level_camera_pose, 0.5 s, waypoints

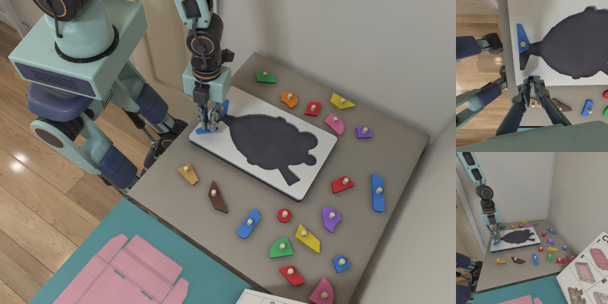R -49 801 573, -1 100 -5, 95 0 -32, 10. Base. Camera 1634, 0 86 52, 100 0 0
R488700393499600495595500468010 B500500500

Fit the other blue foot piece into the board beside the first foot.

R491704407500600496599500513000
